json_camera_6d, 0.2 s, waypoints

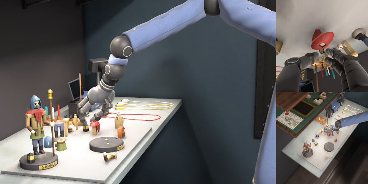R -204 110 1864, -44 74 51, -82 -10 -56, 19, tips 0 -21 177, 15 20 178, -15 20 178. Base. Camera 548, -2 -98 -20
{"arm": {"position": [-0.204, 0.110, 1.864], "rotation": [0.364, 0.666, -0.651, -0.822, -0.099, -0.561], "gripper": 0.019, "thumb": [0.000, -0.021, 0.177], "index": [0.015, 0.020, 0.178], "middle": [-0.015, 0.020, 0.178]}, "base": [0.000, 0.000, 0.000]}

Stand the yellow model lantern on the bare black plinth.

{"arm": {"position": [-0.214, 0.128, 1.878], "rotation": [0.364, 0.666, -0.651, -0.822, -0.098, -0.561], "gripper": 0.019, "thumb": [0.000, -0.021, 0.176], "index": [0.015, 0.021, 0.178], "middle": [-0.015, 0.021, 0.178]}, "base": [0.000, 0.000, 0.000]}
